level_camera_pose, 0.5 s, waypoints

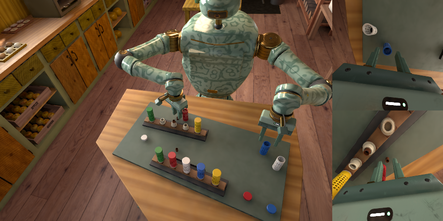R -26 756 661, 0 100 1, -63 -1 78, 28. L 327 705 448, -9 99 -15, -86 0 51, 44. Base. Camera 808, -8 74 67, 99 11 0
R493689415500600501437499578028 L582676362491599485414500551044 B500500500

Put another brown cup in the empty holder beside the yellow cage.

R494694415 L582685362491599485414500552044
